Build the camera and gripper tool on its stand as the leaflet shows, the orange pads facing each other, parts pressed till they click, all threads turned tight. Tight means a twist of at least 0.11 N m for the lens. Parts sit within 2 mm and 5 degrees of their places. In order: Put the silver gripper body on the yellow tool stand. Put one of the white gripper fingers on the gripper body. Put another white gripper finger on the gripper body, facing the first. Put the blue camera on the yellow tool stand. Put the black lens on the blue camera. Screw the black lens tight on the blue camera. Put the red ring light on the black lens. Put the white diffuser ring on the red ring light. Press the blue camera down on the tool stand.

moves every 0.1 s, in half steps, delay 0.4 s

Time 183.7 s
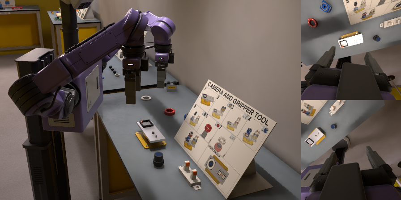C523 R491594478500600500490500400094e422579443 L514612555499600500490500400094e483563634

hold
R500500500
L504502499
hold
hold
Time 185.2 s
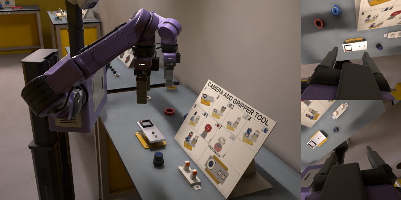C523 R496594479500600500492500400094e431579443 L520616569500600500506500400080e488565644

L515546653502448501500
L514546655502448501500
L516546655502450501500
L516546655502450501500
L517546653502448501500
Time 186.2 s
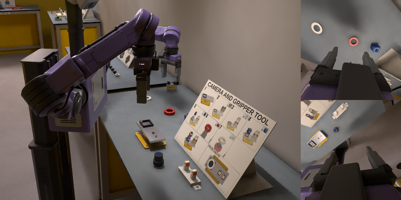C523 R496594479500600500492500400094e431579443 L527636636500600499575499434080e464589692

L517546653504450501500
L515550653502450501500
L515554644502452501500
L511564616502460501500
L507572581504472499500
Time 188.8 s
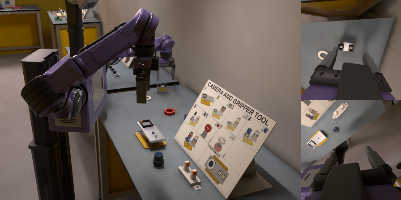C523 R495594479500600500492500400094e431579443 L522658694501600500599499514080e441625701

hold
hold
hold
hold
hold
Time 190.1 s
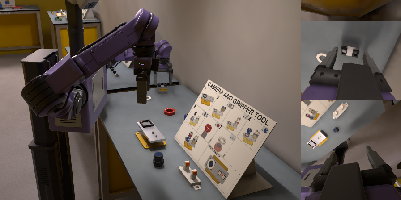C523 R496594479500600500492500400094e431579443 L519666693500600500598500518080e438629700

L500502500
L500500500500500500460
L500500500500500500460
L500500500500500500460
L500500500500500500490
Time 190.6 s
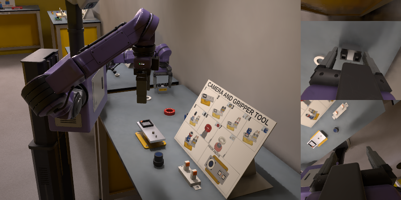C523 R496594479500600500492500400094e431579443 L519670693500600500598500518080e437631700

L500500500500500500490
L500500500500500500490
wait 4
L500490500
L499480498
L498458485500504500500
L498442464500508500500
L496432430500518500500
L493436398500526500500
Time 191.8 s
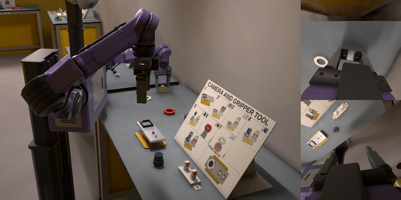C523 R496594479500600500492500400094e431579443 L519670693500600500598500518058e437631700

L489450369500536500500
L488466352500540500500
L487478342500542500500
L486482337498542499500
L484482337498544499500
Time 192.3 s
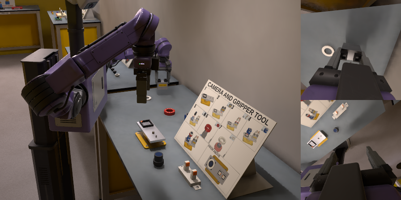C523 R496594479500600500492500400094e431579443 L518659681500600500600500507058e439626701

L484482337498544499500
L484482337498544499500e588378458
L487482335498542501500
L487482335496542501500
L487482335496542501500
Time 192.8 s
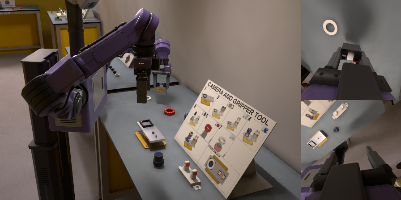C523 R496594479500600500492500400094e431579443 L515654648500600501597500476058e450612701

L487482335496544499500
L487482335496544499500
L487482335496544499500
L487482335498542499500
L487482335498542499500
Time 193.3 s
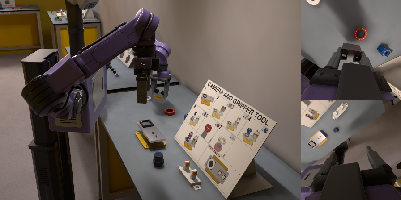C523 R496594479500600500492500400094e431579443 L512650610500600502583501445058e474584683

L487482335498544499500
L487482335496544499500
L488484340496542499500
L489498355498538499500
L490512374498532501500
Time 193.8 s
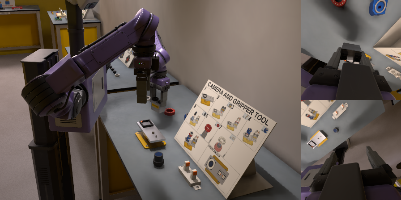C523 R496594479500600500492500400094e431579443 L510647579500600502565501424058e489575661

L494530408498524499500
L498540439496516499500
L500536471
L502526488498504499500
L502512499
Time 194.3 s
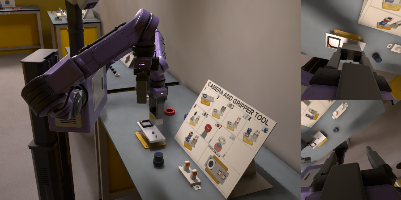C523 R496594479500600500492500400094e431579443 L507647548500600501541501409058e497574632

hold
L500500500
hold
hold
hold
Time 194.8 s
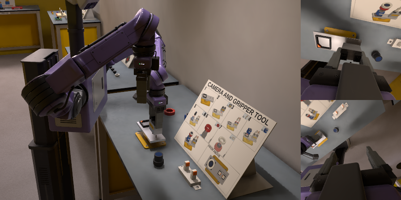C523 R496594479500600500492500400094e431579443 L507653543500600500535500406058e499578624

L500498500
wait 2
L496506501
L494512500
L494518500
L496518499
L498518499
L498518499
L499514502
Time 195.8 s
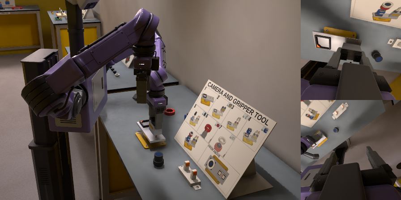C523 R496594479500600500492500400094e431579443 L506654543500600500536500407058e500579624

hold
hold
hold
hold
L500510500
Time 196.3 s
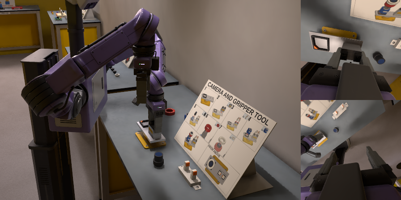C523 R496594479500600500492500400094e431579443 L506658542500600500535500407058e501581623

L500514500
L500520500
L500522500
L500524500
L498520499
L498514499
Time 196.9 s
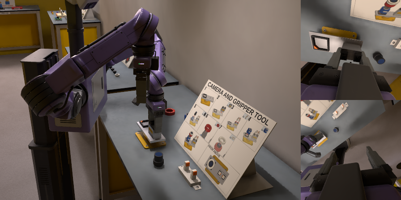C523 R495594479500600500492500400094e431579443 L506658542501600500536500407058e501581623

L498506499
hold
hold
hold
L498500499
L498494499
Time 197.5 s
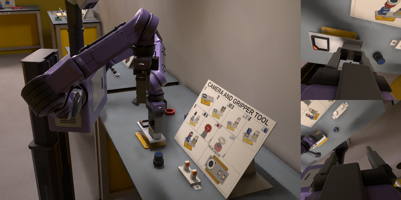C523 R496594479500600500492500400094e431579443 L506658543501600500536500407058e501581623

hold
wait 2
L498496499499500502513
hold
hold
L499500502
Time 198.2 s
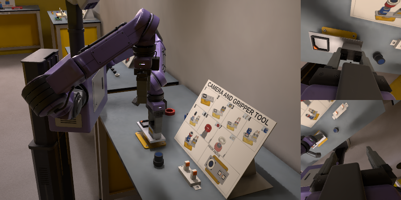C523 R496594479500600500492500400094e431579443 L506658543501600500536500407058e501581623

L501498502
L501484502
L500466500
L498432499
L498404499500500500509
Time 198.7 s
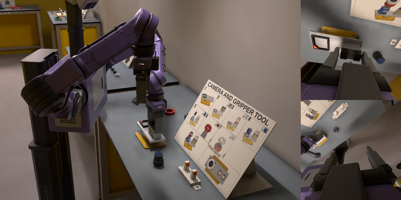C523 R496594479500600500492500400094e431579443 L506657542500600500536500407071e501581624

L500392500
L499400502
L500424500
L500450500
L500474500
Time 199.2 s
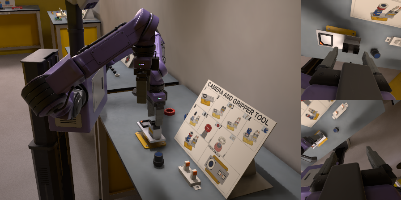C523 R496594479500600500492500400094e431579443 L506646542500600500536500407080e498577625

hold
hold
hold
hold
B498500507
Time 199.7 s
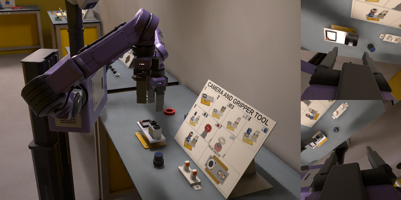C523 R496594479500600500492500400094e431579443 L506632542500600500536500407080e495571626

B494500521
R499500502 B488500538
B484499553
R498498506 L496498505 B480499564
R499498504 B478499573
R501500502 B476498577
L500498500 B475498580
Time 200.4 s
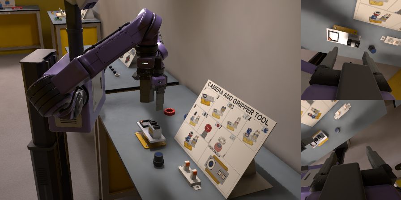C523 R498594483500600501497501400094e435579444 L505633547500600500540500408080e489571630

B476498577
B478499570
B481499563
B484499551
B488499538
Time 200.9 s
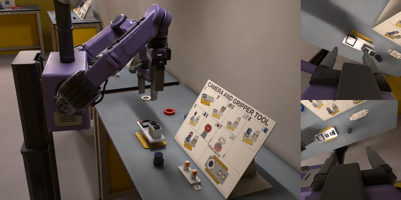C523 R506594507500600500521500402094e455579453 L497632570500600500562500421080e461571646

R501500498 L501502498 B493500521
R501500496
hold
hold
hold
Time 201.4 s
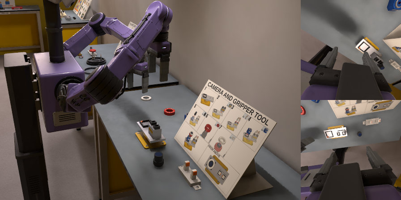C523 R507594526500600500540500409094e468579463 L486632587500600500576500435080e436570654

hold
hold
R498500499
hold
hold
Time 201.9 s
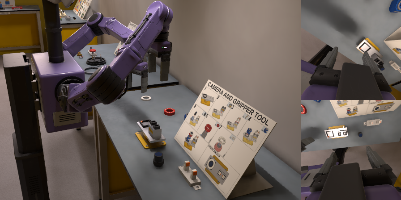C523 R508594527500600500542500409094e469579464 L485632588500600500577500436080e434571654

hold
L500498500
hold
R501502498500498500460 L499500502
R506510493500492500460 L493502515
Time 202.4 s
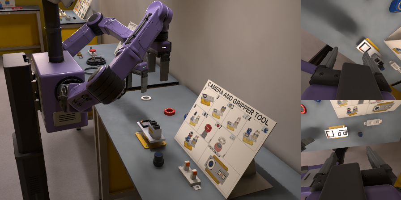C523 R507594527500600500542500409094e469579464 L485632588500600500577500436080e434571655

R512522487500482500460 L484502533
R525544472500464500483 L470500564
R535564458500444500500 L457498594
R548586444500424500500 L447498620
R557600436500412500500 L441500633
R561608431498408499500 L437500640
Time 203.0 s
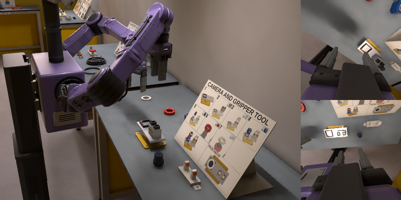C523 R509596526500600500547500412038e469581463 L483632591500600500577500436080e433571656

R562610427499406498500 L437500640
R562612427499406498500 L436500637
R562612427499406498500 L439500632
R560614432498410499500 L446500617
R554618437498416499500 L455500599
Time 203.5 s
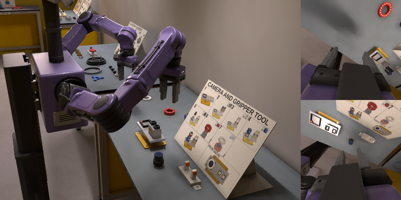C523 R519616513499600501587501452038e472599457 L472632616501600499577499436080e417572676

R547624449499432498500 L466500571
R535626460501448498500 L477500547
R523614473501466498500 L489500524
R513596485501480498500
R508570494
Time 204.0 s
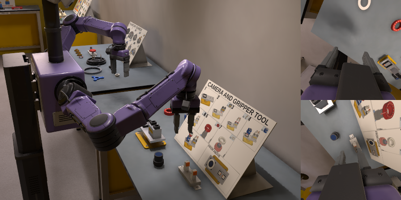C523 R532643498499600500598501520038e467614453 L460632643501600499577499436080e391579692

R504546499 L499500502
R502524501
hold
hold
hold
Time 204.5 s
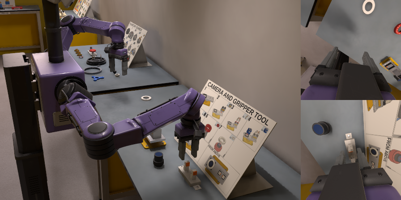C523 R536661494499600500594500535038e465618452 L459632646500600500577500436080e389580693

hold
R498508501
R498518501
R496532501
R498536501
R498534501
R499524502
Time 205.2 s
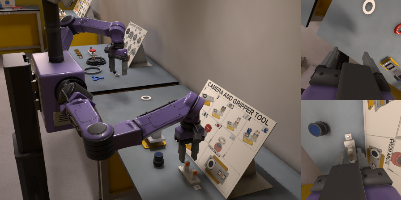C523 R536663494500600500594500535038e464619451 L459632646500600500577500436080e389580693

hold
hold
R500500500
R500500500500500500462
hold
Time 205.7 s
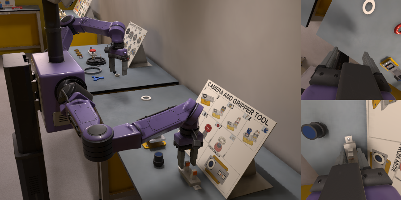C523 R535670494500600500594500535038e463620451 L459632646500600500577500436080e389580693

hold
hold
hold
hold
R500490500
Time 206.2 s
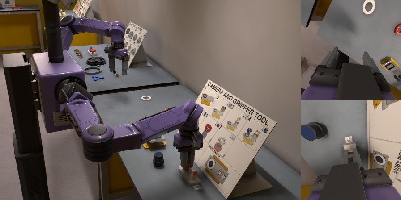C523 R535671495500600500594500535015e463620451 L459632646500600500577500436080e389580693

R498480501
R493456508
R488434519
R474416544
R460410570
R444416596
R434426614
R427434624
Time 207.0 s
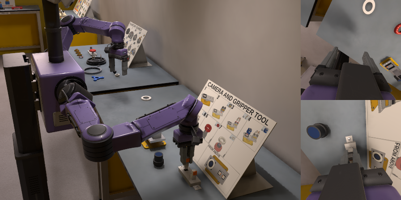C523 R534665496500600500594500535015e464619451 L459632646500600500577500436080e389580693

R423438629
R423440629
R425444626
R429460617
R438480602e540442548
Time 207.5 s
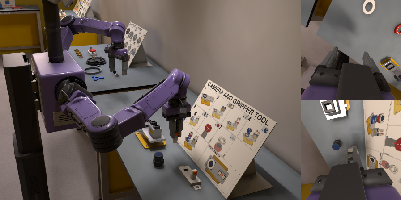C523 R524648515501600500594499535015e469612454 L459632646500600500577500436080e389580693

R454508576
R470526552
R484530526
R492524512
R497514503
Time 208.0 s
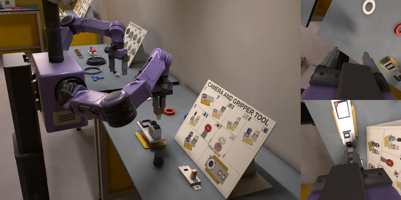C523 R508637540501600499594500535015e478596463 L459632646500600500577500436080e389580693

hold
hold
hold
hold
hold
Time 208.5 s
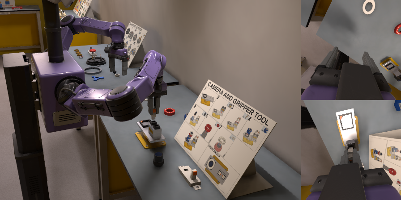C523 R504642547500600500594500535015e482595466 L459632646500600500577500436080e389580693

hold
R500506500500498500500
R501514498
R501522498
R502522501
R500522500
R500522500
R500518500
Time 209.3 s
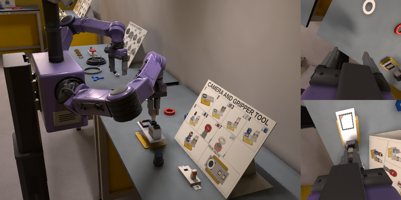C523 R504644547500600500593500536015e482595466 L459632646500600500577500436080e389580693

hold
hold
hold
hold
R500504500500500500514
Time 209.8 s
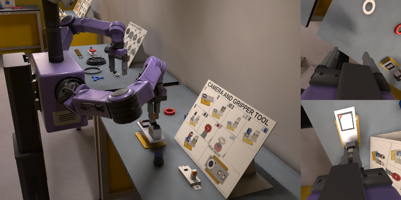C523 R505648547500600500593500536015e482597466 L459632646500600500577500436080e389580693

hold
hold
hold
R500490500
R500474500
R504444493
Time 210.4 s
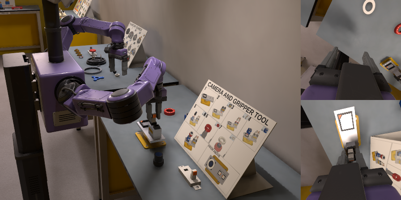C523 R505649547500600500593500536029e482597466 L459632646500600500577500436080e389580693

R510412480
R527416452500500500509
R547456414
R565506380
R575536362
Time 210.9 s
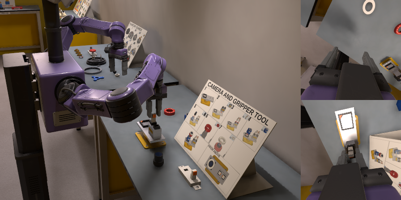C523 R505643546500600500593500536029e481596466 L459632646500600500577500436080e389580693

R576546358
R574548359
R573548361496502499500
R576548360
R576550360
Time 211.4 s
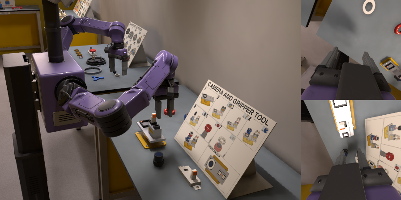C523 R516638526500600501593500536038e474603458 L459632646500600500577500436080e389580693

R573552361
R563560379
R549570408
R530572442
R515560471
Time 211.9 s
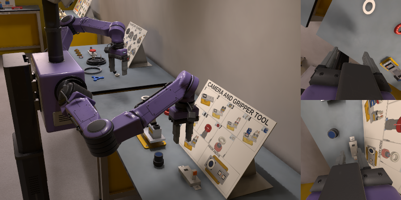C523 R532648497500600501593500536038e466616452 L459632646500600500577500436080e389580693

R505540489
hold
hold
hold
hold
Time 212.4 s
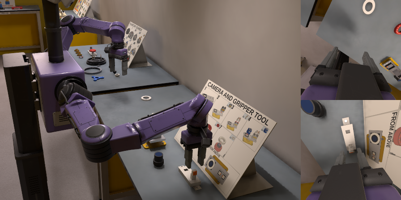C523 R540662481500600500593500536038e463621451 L459632646500600500577500436080e389580693

hold
R500510500
R500520500
R500534500
R501538498
R501534498
R499526498
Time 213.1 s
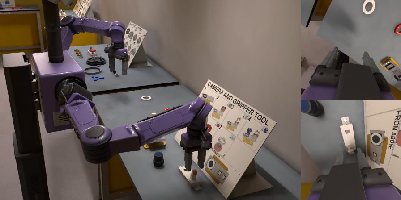C523 R540664481500600500593500535038e463621451 L459632646500600500577500436080e389580693

hold
hold
R499500502
R499500502500500500462
hold
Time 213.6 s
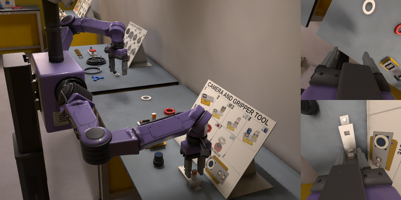C523 R540671481500600500594500535038e462622451 L459632646500600500577500436080e389580693

R500500500
hold
hold
hold
R500490500
